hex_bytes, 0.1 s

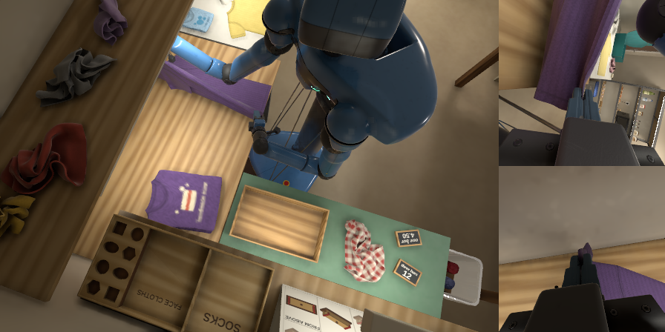R -504 1153 898, -66 71 24, 31 -3 95, 6. L 35 1256 616, -7 41 91, 14 -90 42, 4. Base. Camera 1398, 0 96 27, 100 0 0

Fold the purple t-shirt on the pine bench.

7DC7B684C7EB8067ECF648117C77FD8267FC810F7A800800800
